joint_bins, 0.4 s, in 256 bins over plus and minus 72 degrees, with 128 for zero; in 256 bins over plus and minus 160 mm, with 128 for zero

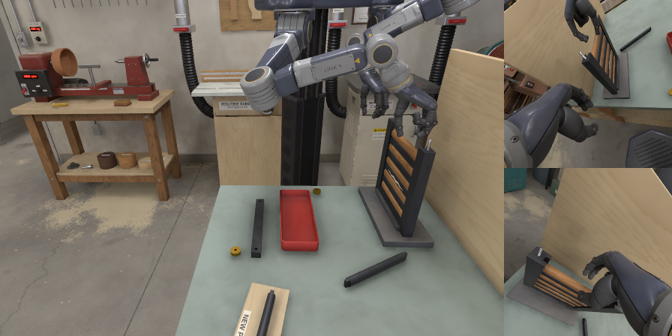R joints 49 67 -76 100 76 -71 -12, 486 -114 276, 0 0 -100, 54 84 0, 32, tips 15 23 125, 24 70 125, 7 70 126, -10 40 66, -21 39 60. L joints -14 106 -115 132 65 -92 149, 253 3 248, -1 0 -100, -100 0 1, 33, tips 15 -23 124, 23 -71 125, 6 -70 125, -10 -41 66, -22 -39 59. Torso joints 691. Base. Camera 944 -838 578, -78 42 -47, 48 87 -3

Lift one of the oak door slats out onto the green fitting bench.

130 122 123 126 123 132 124 40 128 132 128 128 123 128 128 123 128 128 128 128 128 128 128 128 128 128 128 128 128 128 89 128 128 128 128 128 128 128 128 128 128 128 128 128 128 128 128 128 128 128
